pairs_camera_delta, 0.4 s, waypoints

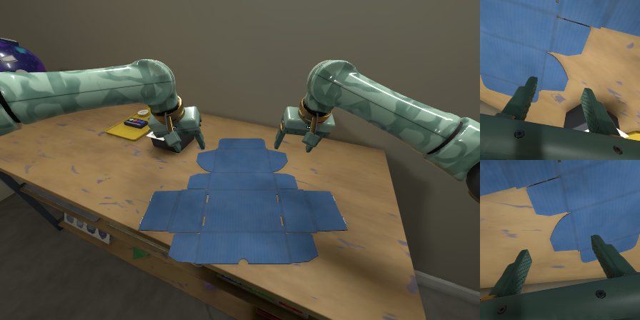R 150 -40 550, -11 52 85, -99 -10 -7, 82. L -141 -40 549, 13 52 84, -99 10 9, 60. Base. Head 0 40. Camera 453, 0 -76 -64

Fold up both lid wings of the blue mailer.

R: position x=-1 y=-24 z=+95 rotation rx=+8.6 ry=+1.2 rz=-0.1 grip=-17 | L: position x=+5 y=-25 z=+98 rotation rx=+8.7 ry=-1.4 rz=-0.3 | base forward=+0 left=+0 turn_left=+0.0 | head pan=-0.2 tilt=+0.0
